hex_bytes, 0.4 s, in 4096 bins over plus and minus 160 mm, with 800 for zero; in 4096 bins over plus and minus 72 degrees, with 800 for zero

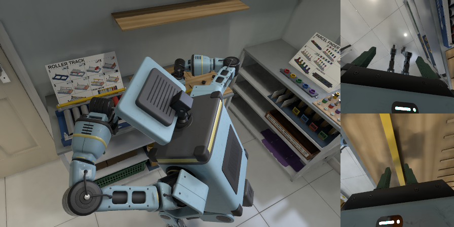R 118 1055 1137, 0 100 0, -45 0 89, 36. L -204 814 546, 0 100 0, 31 0 95, 110. Base. Camera 1880, 5 75 66, 100 -7 0

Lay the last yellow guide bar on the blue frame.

7D4807964800800800AC2800800800800800800000800800800
